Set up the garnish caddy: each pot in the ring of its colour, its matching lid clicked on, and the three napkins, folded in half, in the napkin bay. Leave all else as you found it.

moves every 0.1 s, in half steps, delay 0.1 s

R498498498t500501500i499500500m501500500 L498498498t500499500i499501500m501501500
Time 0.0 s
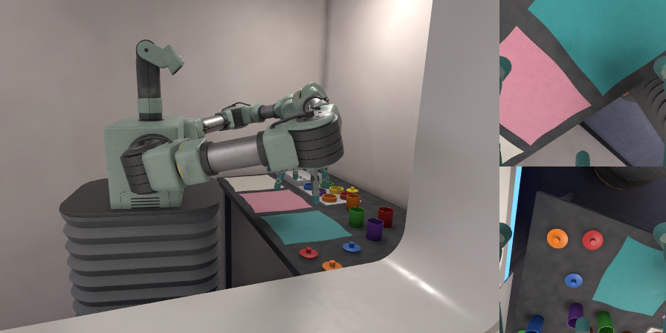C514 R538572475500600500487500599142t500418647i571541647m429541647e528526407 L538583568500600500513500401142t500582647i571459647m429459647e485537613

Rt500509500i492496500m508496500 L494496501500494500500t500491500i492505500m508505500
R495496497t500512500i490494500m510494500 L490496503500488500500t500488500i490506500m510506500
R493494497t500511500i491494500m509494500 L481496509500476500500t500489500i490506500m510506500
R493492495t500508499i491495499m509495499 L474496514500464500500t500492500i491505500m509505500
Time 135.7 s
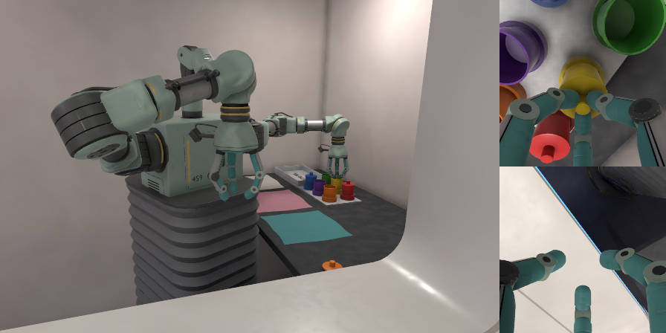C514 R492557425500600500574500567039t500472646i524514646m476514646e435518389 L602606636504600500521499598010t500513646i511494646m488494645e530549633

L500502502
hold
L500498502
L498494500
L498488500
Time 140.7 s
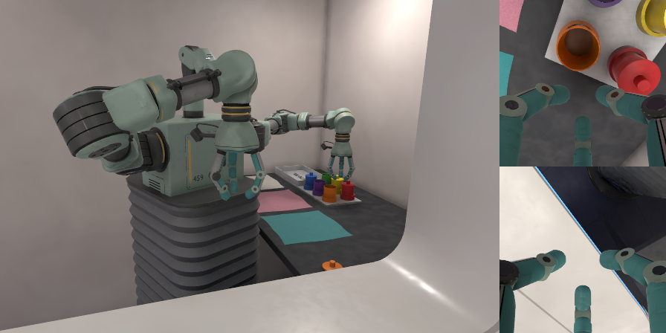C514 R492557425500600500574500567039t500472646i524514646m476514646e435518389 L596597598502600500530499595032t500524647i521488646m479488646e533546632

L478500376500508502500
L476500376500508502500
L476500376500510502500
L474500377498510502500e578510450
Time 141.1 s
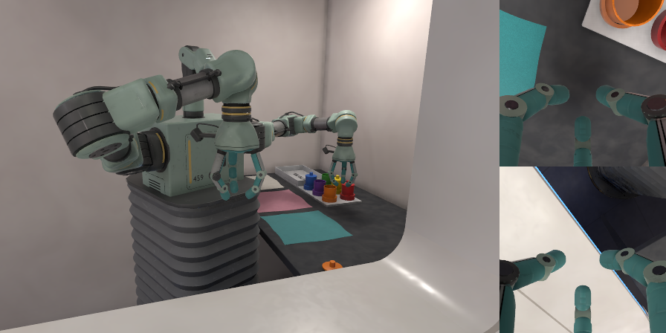C514 R492557425500600500574500567039t500472646i524514646m476514646e435518389 L592598577501600500535499594032t500524647i521488647m479488646e543547628

L472502377498510500500e581510446
L472502377498508500500
L470502377498508500500
L468504377500508502500
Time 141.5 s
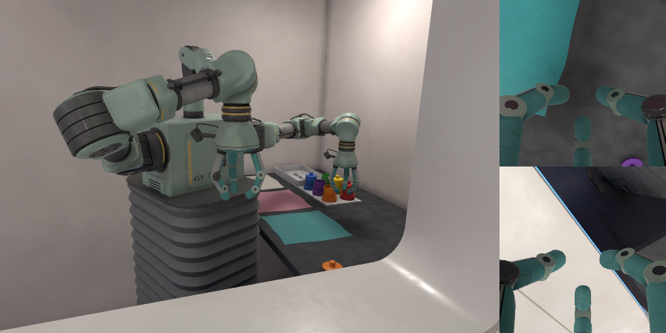C514 R492557425500600500574500567039t500472646i524514646m476514646e435518389 L588598557501600500540500592032t500524647i521488647m479488646e556549619

L464506378500510502500
L462506380500510500500
L460508381498510500500
L458508381498510500500
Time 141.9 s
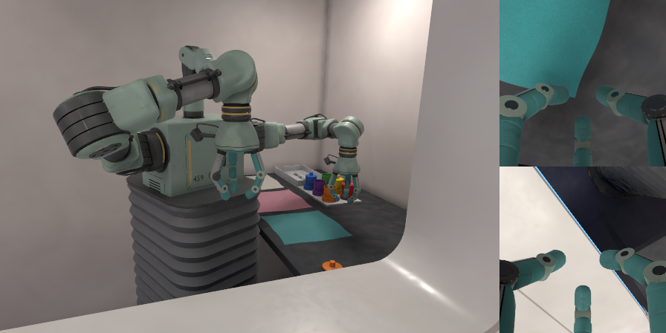C514 R492557425500600500574500567039t500472646i524514646m476514646e435518389 L583600537500600501544499590032t500524647i521488647m479488646e570547605

L456508381498510500500
L454510381498510500500e565492377
L452510384498510500500
L452510384498510500500
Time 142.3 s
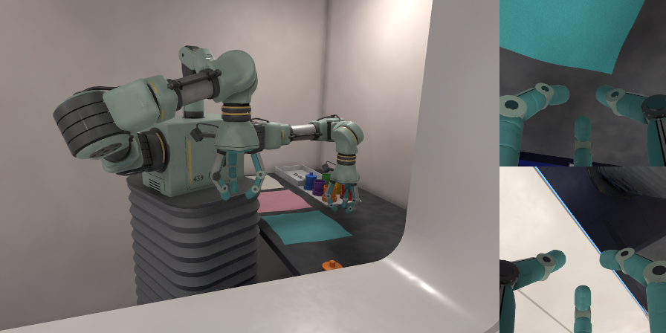C514 R492557425500600500574500567039t500472646i524514646m476514646e435517389 L576602517500600500549500587032t500524647i521488647m479488646e582546587

L452512384500510500500
L452512384500510500500
L452512384500510500500
L452512384498510500500
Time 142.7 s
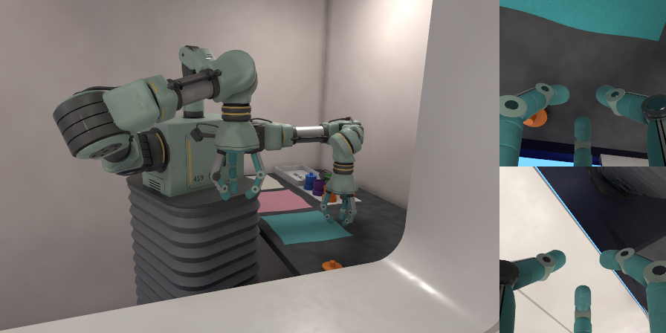C514 R492557425500600500574500567039t500472646i524514646m476514646e435517389 L569604498500600500554500584032t500524647i521488647m479488646e590546564

L452512384498510500500
L453516388498510500500e499508367
L460530407498508500500
L470544432
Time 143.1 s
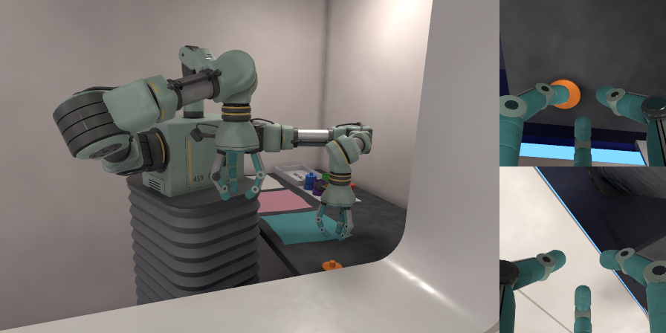C514 R492557425500600500574500567039t500472646i524514646m476514646e435517389 L561607478499600500559500581032t500524647i521488647m479488646e591548542

L482550462500504500500
L489544483
L497528494
hold
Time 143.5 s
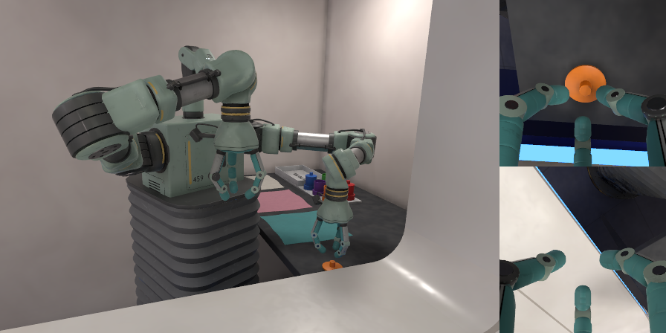C514 R492557425500600500574500567039t500472646i524514646m476514646e435517389 L557614469499600501561500579032t500524647i521488647m479488646e590552531

hold
hold
L498498502
hold
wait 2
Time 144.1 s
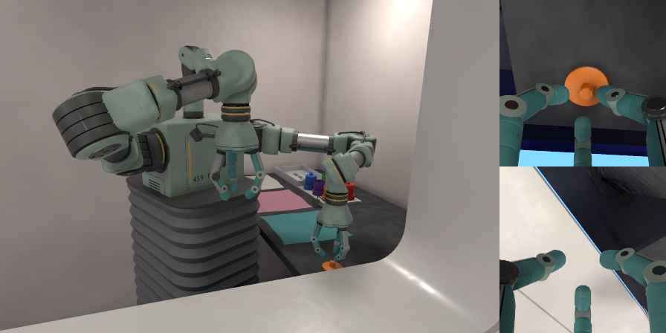C514 R492557425500600500574500567039t500472646i524514646m476514646e435517389 L557616469499600500561500579032t500524647i521488647m479488646e590553531

L498498502
L500498502
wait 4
L498500502
L500504502
L500508502
